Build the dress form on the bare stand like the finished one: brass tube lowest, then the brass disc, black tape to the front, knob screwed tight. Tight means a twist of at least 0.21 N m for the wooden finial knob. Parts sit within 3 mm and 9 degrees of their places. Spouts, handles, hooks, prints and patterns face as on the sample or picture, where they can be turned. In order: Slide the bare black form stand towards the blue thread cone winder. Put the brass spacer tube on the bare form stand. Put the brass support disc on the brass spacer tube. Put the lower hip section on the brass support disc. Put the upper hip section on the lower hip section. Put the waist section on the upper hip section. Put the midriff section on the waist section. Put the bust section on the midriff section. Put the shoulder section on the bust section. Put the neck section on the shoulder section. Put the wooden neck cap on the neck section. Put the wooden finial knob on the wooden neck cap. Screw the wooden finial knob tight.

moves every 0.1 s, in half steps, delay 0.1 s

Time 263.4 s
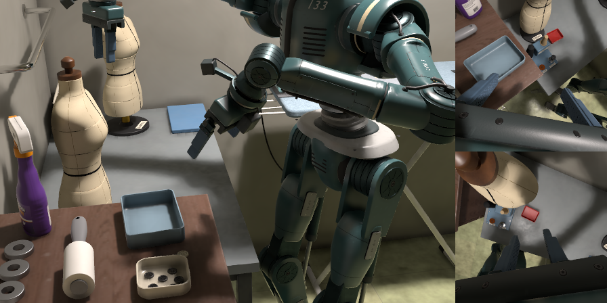C525 R423611617493600495431498573042e452571689 L488628527456582536563499578110e584600495

R522590518483474513500
R519592512480474513500
R516592505477476514500
R512588500474480515500
R508582495472482515500e527532547
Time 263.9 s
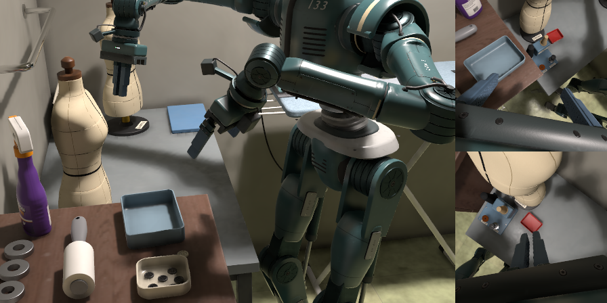C525 R428637621483595475415499553008e458585707 L488628527456582536563499578110e584600495

R504578490470484514500e525528536
R501576484471484513500e518530525
R500574481471484513500e512530515
R498574480468486513500
R498576477467488512500
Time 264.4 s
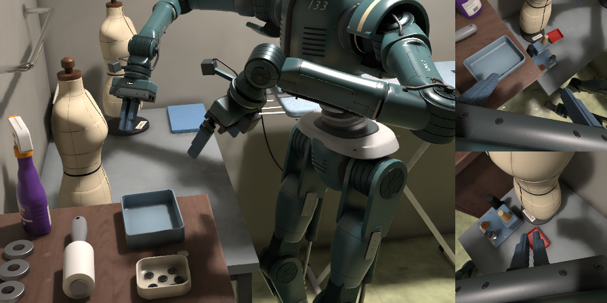C525 R429659618477582448407499538008e463594716 L488628527456582536563499578110e584601495

R497580475468488511500
R496584472469488509500
R496576472472490507500
R496558472480494506500
R494544468485496505500
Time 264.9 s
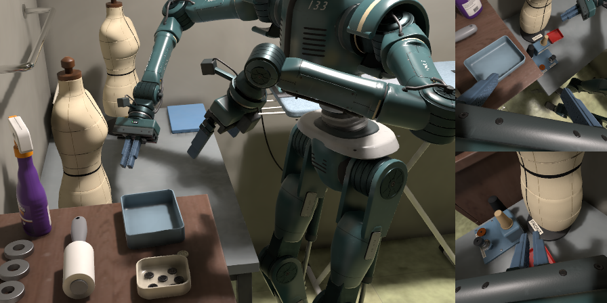C525 R429681611479561424404499527008e462605711 L488628527456582536563499578110e584601495

R496544460489496503500
R494540452491496504500
R496536453494498501500
R496528457
R496520465
